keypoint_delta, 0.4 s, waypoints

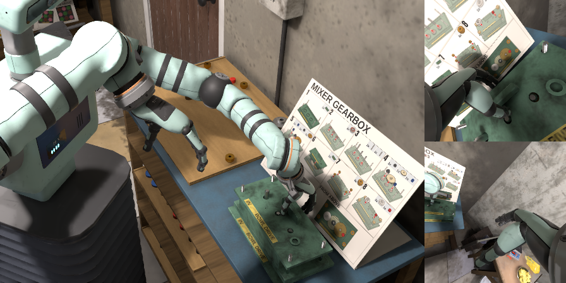R -63 536 589, 0 100 0, 93 0 -37, 81, tips 13 -10 103, 18 89 104, 3 90 105. L 205 925 807, -24 96 -12, -88 -27 -40, 55, tips 13 -5 104, 20 -73 106, 5 -73 105. Base. Camera 1848, 0 65 76, 100 0 0

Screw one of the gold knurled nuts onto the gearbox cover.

R500500500500500500500500500 L498439510503502506497499501t500500500i500500500m500500500
